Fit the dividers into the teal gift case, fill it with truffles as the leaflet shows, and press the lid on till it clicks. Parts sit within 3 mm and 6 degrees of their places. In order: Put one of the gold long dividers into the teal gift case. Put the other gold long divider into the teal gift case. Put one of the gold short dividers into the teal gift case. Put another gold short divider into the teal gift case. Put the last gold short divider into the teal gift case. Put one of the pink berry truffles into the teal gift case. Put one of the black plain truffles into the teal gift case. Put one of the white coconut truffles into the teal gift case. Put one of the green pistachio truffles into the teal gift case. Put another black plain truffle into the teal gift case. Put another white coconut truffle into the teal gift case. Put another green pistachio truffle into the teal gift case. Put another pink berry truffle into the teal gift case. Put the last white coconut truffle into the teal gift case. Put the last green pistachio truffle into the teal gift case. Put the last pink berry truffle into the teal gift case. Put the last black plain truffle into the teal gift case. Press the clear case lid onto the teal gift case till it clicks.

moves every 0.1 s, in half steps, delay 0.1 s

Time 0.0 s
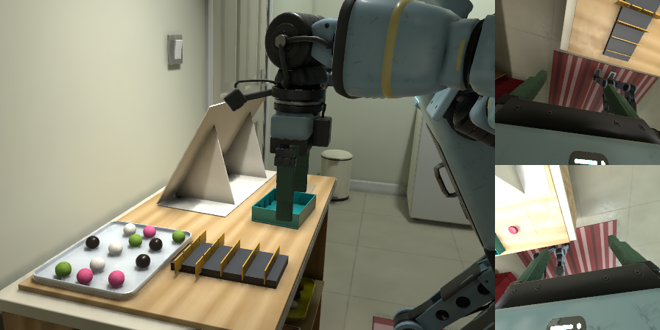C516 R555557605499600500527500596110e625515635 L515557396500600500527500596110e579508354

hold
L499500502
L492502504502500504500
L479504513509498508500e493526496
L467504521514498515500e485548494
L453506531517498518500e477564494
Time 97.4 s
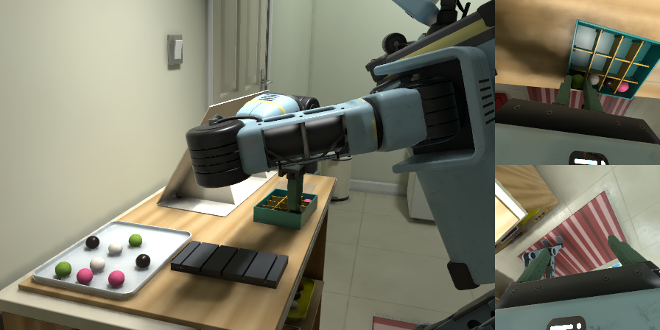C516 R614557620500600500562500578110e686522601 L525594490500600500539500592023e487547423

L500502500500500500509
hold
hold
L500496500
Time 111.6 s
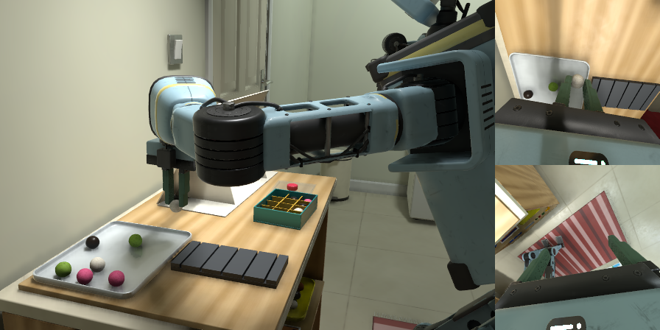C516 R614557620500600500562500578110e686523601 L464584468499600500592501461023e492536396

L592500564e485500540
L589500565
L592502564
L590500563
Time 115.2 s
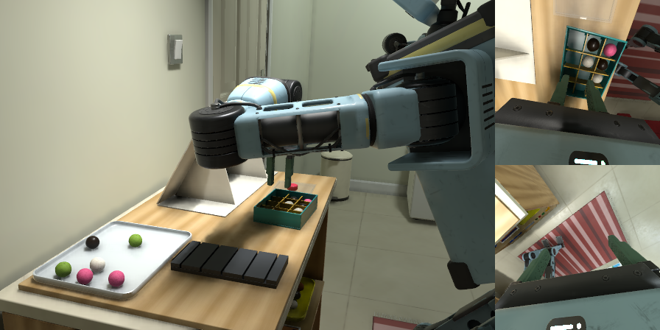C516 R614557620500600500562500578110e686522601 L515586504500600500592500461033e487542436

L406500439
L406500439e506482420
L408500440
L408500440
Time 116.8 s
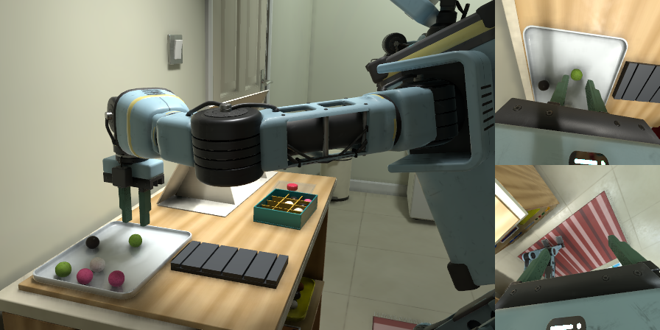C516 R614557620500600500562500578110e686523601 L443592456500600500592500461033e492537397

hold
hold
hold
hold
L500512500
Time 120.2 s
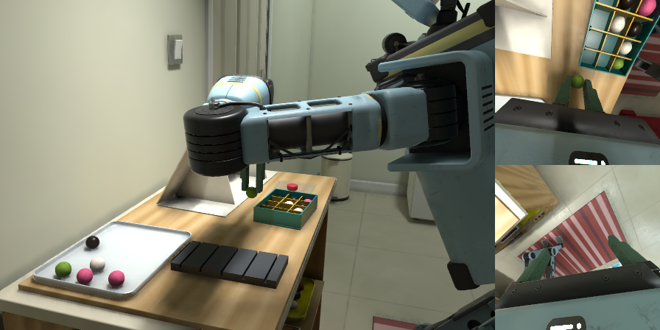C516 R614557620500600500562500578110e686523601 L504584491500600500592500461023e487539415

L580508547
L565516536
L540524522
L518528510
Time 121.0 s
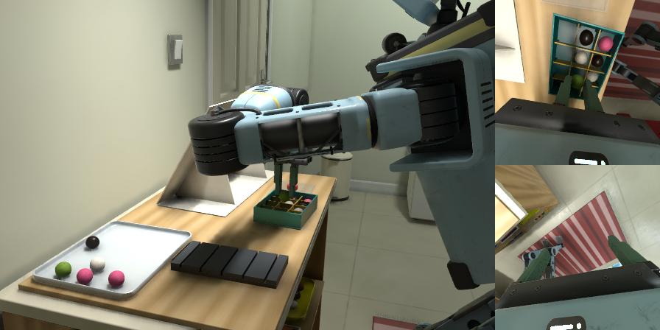C516 R614557620500600500562500578110e686522601 L521590501500600500592500461023e487544433

hold
L500512500
L500524500
L500530500
L500528500
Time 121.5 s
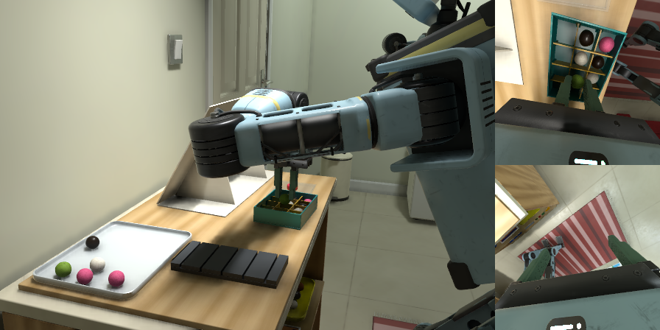C516 R614557620500600500562500578110e686522601 L521593501500600500592500461023e487546433

L500518500
L500506500500498500510
L500500500500498500509
hold
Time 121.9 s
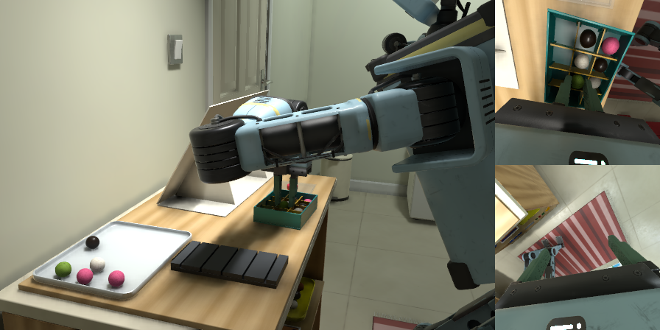C516 R614557620500600500562500578110e686522601 L521597501500600500592500461024e488548433

hold
L500498500
L500482500
L498464499
L487452487
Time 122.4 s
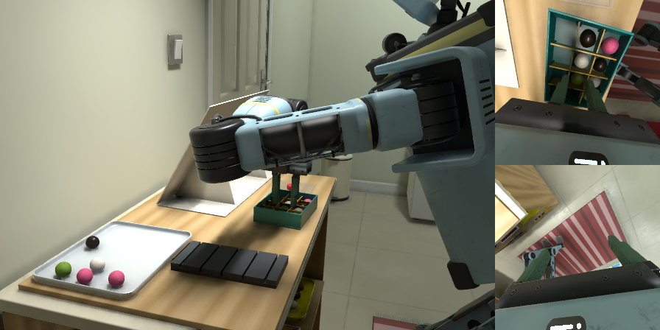C516 R614557620500600500562500578110e686522601 L521595501500600500592500462032e487547433

L472448469e492464461
L451466448e496468427
L434488429
L427498419
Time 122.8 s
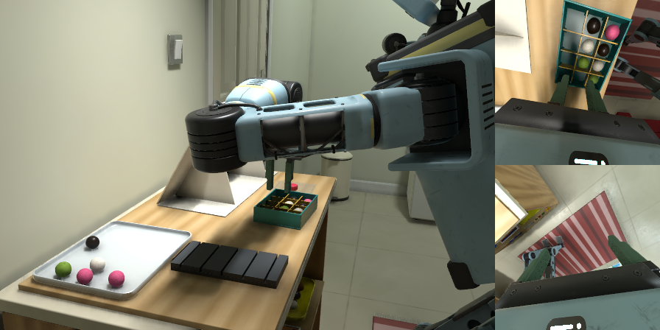C516 R614557620500600500562500578110e686522601 L515586495500600500592500462032e486541424

L422500416
L422500419
L422500419
L423502417
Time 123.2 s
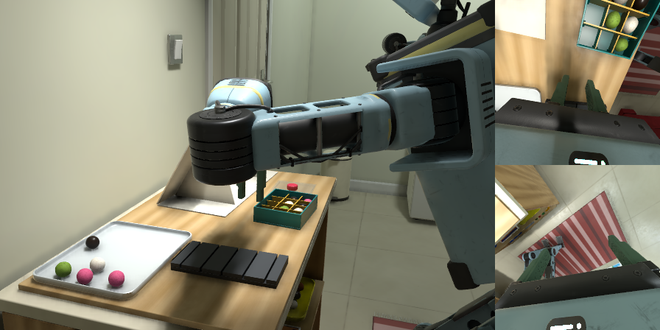C516 R614557620500600500562500578110e686522601 L498586477500600500592500462032e491538401

L423500417
L423500417
L422500419
L423500417
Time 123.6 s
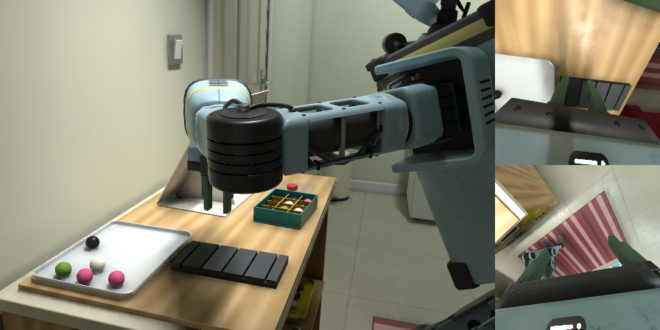C516 R614557620500600500562500578110e686522601 L481586459500600500592500462032e499535384

L423502417
L422502419
L422500419
L423500417
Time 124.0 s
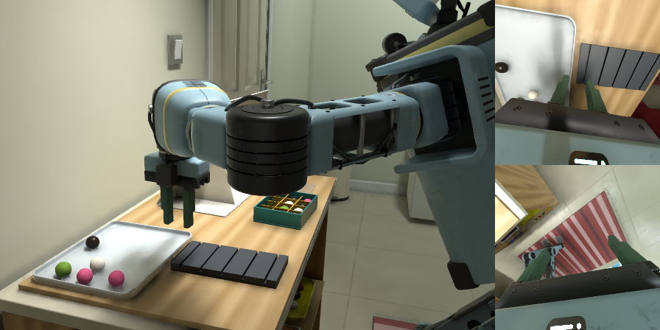C516 R614557620500600500562500578110e686522601 L464586441500600501592500462032e505532376

L425502418
L433516428
L447532443
L467540466
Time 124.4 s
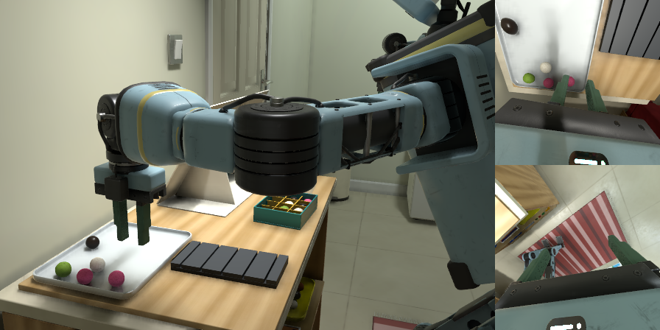C516 R614557620500600500562500578110e686522601 L448587423501600501592500462032e507532373

L486538488
L498524499
hold
hold
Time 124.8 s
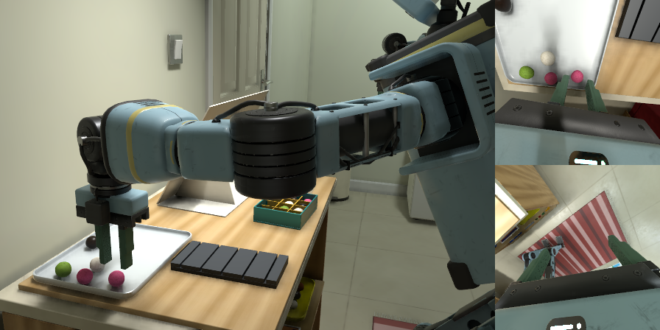C516 R614557620500600500562500578110e686522601 L444594419500600501592500462032e506533374

hold
hold
L500510500
L498520499499502502500
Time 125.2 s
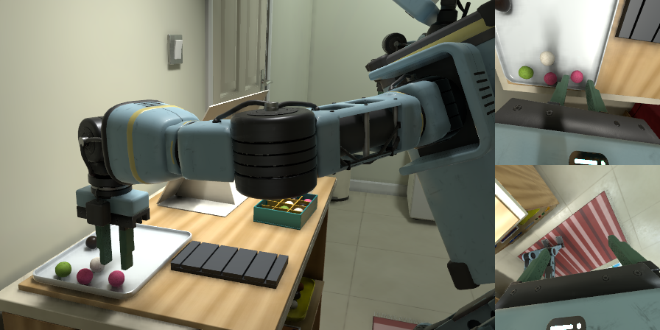C516 R614557620500600500562500578110e686522601 L444594419500600501592500462032e506533374

L498524499
L500522500500500500500
L500514500
hold
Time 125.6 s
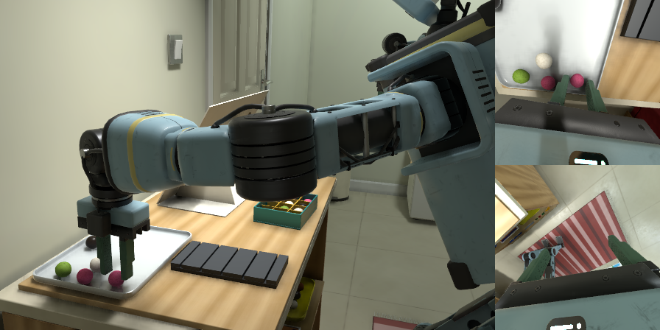C516 R614557620500600500562500578110e686522601 L444599419500600500592500461032e506534374

L500500500
L500500500500500500487
hold
hold
hold
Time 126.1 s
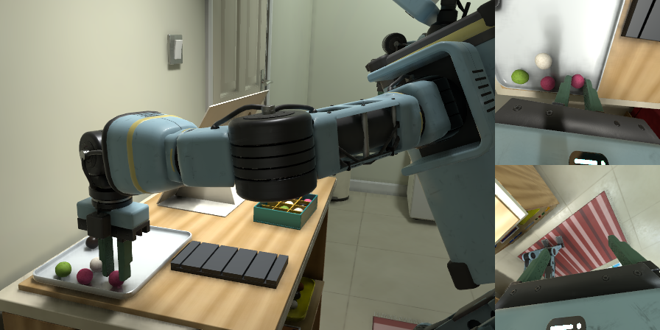C516 R614557620500600500562500578110e686522601 L444600419500600500592500461023e506534374

L500498500
L500484500500500500495
L501466503
L506444509
L518432517
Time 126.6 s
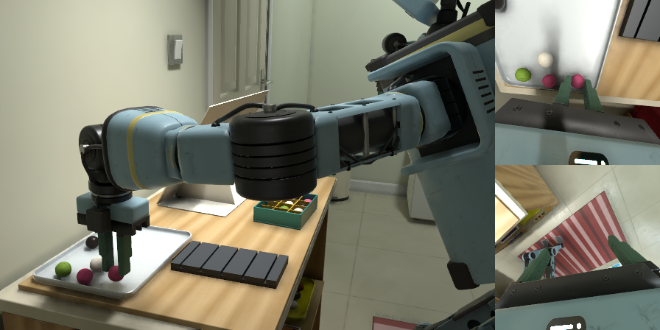C516 R614557620500600500562500578110e686522601 L444596419499600500592501461023e506534374

L537446537
L557470558
L568486570
L574496576
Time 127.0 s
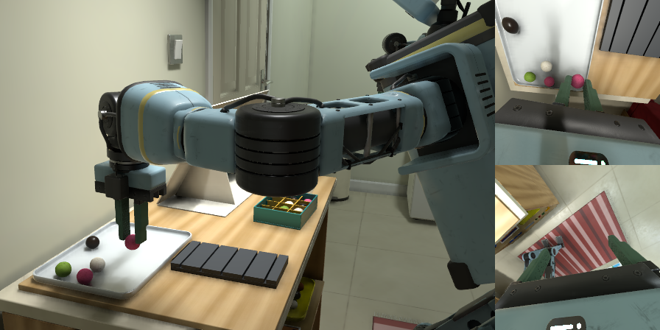C516 R614557620500600500562500578110e686522601 L452585427499600500592501461023e507532373

L576500578
L576500578
L576500578
L576502578e474512535
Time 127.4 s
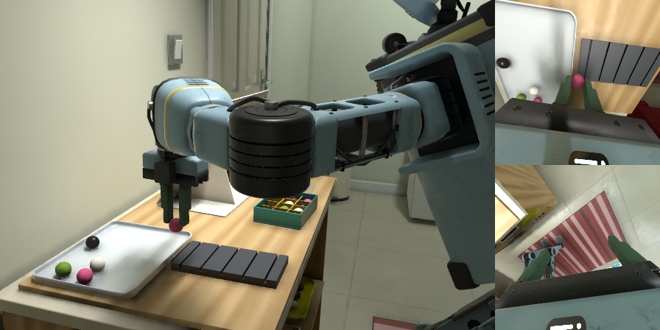C516 R614557620500600500562500578110e686522601 L468584443499600500592501461023e505533376

L577502576501500498500e471510543
L577500576e469512546
L576500578
L574498576
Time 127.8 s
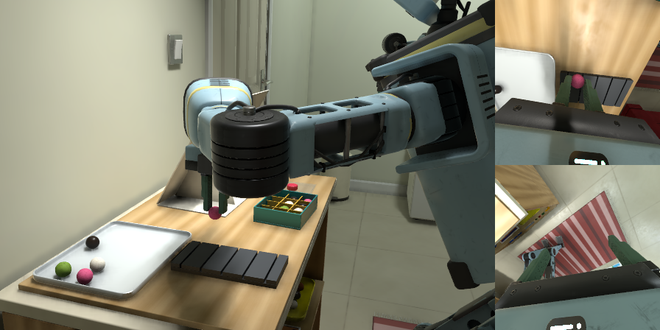C516 R614557620500600500562500578110e686522601 L485585460499600500592501461023e498536385

L576498578
L577500576
L575502575
L575502575
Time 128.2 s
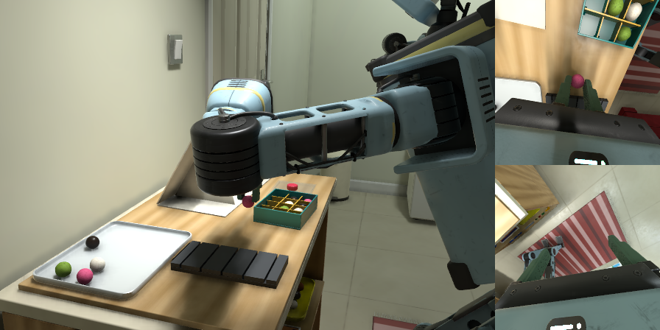C516 R614557620500600500562500578110e686522601 L501584477500600500592500461023e491541402

L566506566
L554514556e491514574
L534526535
L516530516
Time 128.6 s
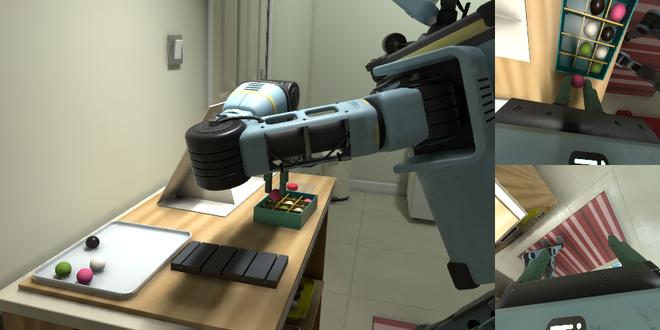C516 R614557620500600500562500578110e686522601 L516586491500600499592500461023e487546421

L505520503
hold
hold
L500500500
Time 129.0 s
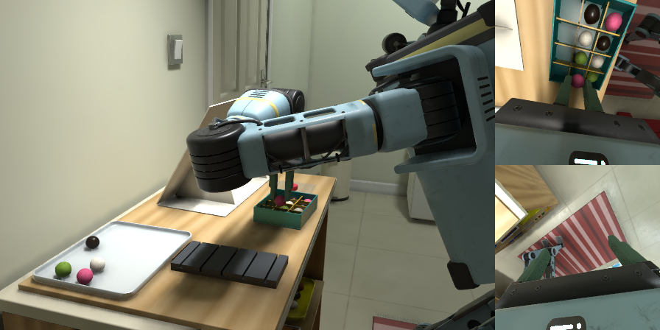C516 R614557620500600500562500578110e686522601 L518590493500600500592500461023e488548424

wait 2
L500512500
L500524500501500498500
L500530500
L500526500
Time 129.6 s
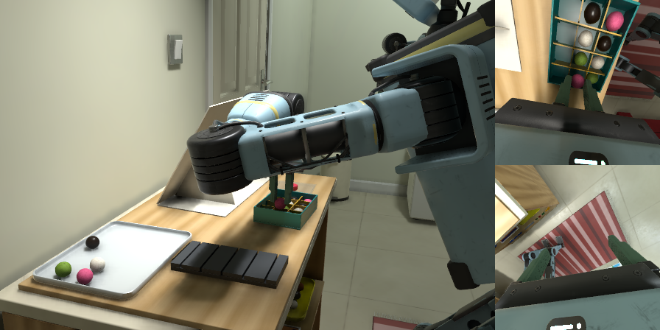C516 R614557620500600500562500578110e686522601 L518593493500600500592500461023e488549423

L500518500
L500506500500500500510
L500502500500500500509
hold
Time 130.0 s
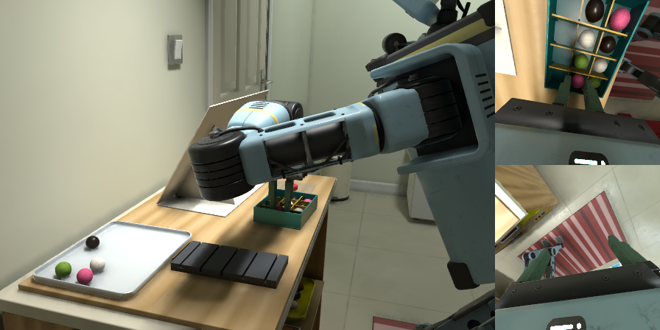C516 R614557620500600500562500578110e686522601 L518597493500600500592500461031e489551422

L500500500
L500496500
L500484500
L497468498
